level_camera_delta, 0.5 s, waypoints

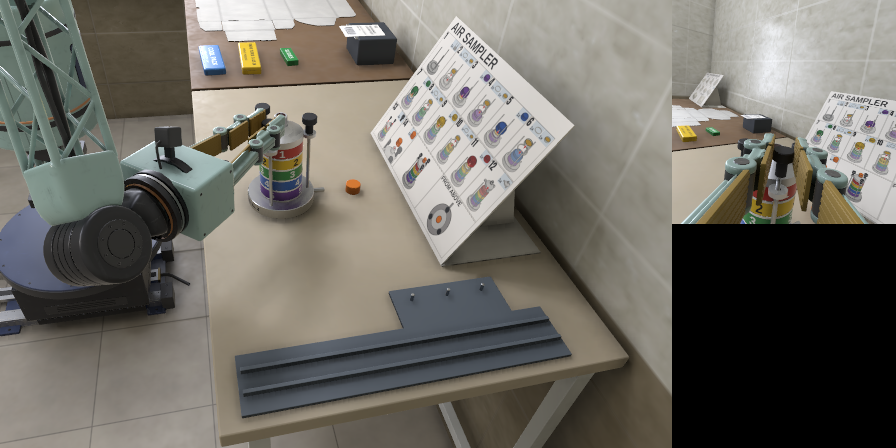R -84 438 716, 45 6 89, 89 0 -45, 24. Base. Camera 632, 4 66 75, 100 -7 0

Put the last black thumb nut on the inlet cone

R500507500500500500490 B500500500
